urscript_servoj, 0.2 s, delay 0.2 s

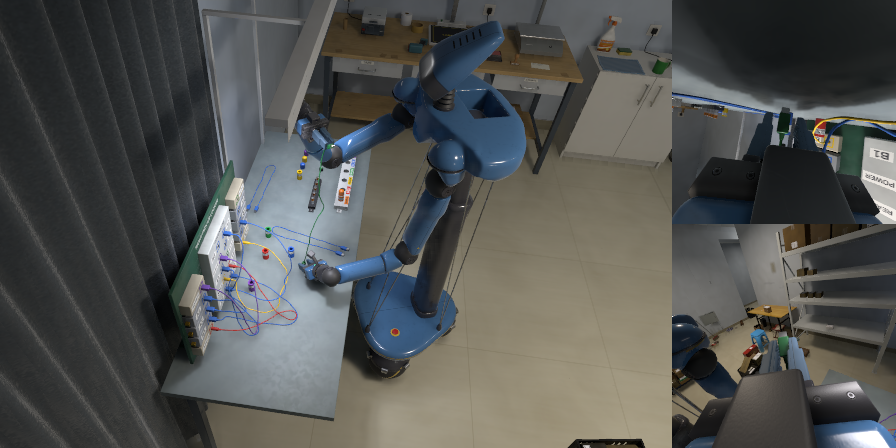R joints -18 69 88 91 -96 -23, 484 150 715, -36 93 -9, 93 36 0, 15. L joints 6 6 81 58 -73 96, 548 80 29, 34 -78 -52, 92 39 2, 32. Torso joints 691. Base. Camera 766 1453 1686, -17 -68 -71, -98 20 5
servoj([-0.3161, 1.1992, 1.5442, 1.5821, -1.6714, -0.4028]) # right
rq_move(215) # right
servoj([0.0983, 0.1115, 1.4088, 1.0157, -1.2748, 1.6762]) # left
rq_move(169) # left
set_torso([0.691])
set_base([0.000, 0.000, 0.0000])

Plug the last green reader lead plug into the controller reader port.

rq_move(255) # right
servoj([0.0966, 0.1075, 1.4160, 1.0104, -1.2732, 1.6778]) # left
rq_move(255) # left
set_base([0.000, 0.000, -0.0002])
